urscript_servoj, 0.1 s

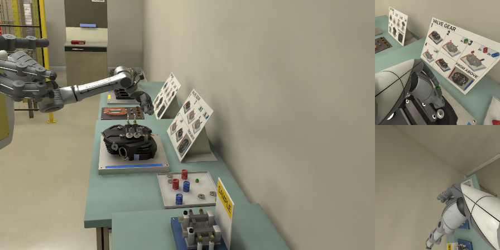R joints 75 70 -19 135 -120 90 -12, 528 -141 673, 67 74 -5, 66 -63 -40, 104, tips 9 -10 133, 25 112 135, 7 113 135, -11 113 131. L joints -37 47 56 96 55 -71 70, 186 868 221, 54 -19 -82, 8 -96 28, 3, tips 17 -36 122, 19 -65 123, 7 -47 74, -11 -45 67. Torso joints 830. Base. Camera 989 -608 790, -36 87 -35, 92 40 5
servoj([1.3068, 1.2226, -0.3248, 2.3515, -2.0867, 1.5743, -0.2065]) # right
rq_move(0) # right
set_thumb([0.009, -0.010, 0.133]) # right
set_index([0.025, 0.112, 0.135]) # right
set_middle([0.007, 0.113, 0.135]) # right
set_ring([-0.011, 0.113, 0.131]) # right
servoj([-0.6436, 0.8290, 0.9849, 1.6676, 0.9564, -1.2361, 1.2247]) # left
rq_move(247) # left
set_thumb([0.017, -0.036, 0.122]) # left
set_index([0.019, -0.065, 0.123]) # left
set_middle([0.007, -0.047, 0.074]) # left
set_ring([-0.011, -0.045, 0.067]) # left
set_torso([0.830])
set_base([0.000, 0.000, 0.0000])

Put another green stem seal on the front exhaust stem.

servoj([1.3076, 1.2219, -0.3259, 2.3508, -2.0875, 1.5754, -0.2064]) # right
servoj([-0.7047, 0.8415, 1.0944, 1.5450, 1.1390, -1.2247, 1.0165]) # left
rq_move(252) # left
set_thumb([0.017, -0.038, 0.121]) # left
set_index([0.019, -0.063, 0.122]) # left
set_base([0.000, 0.000, 0.0001])
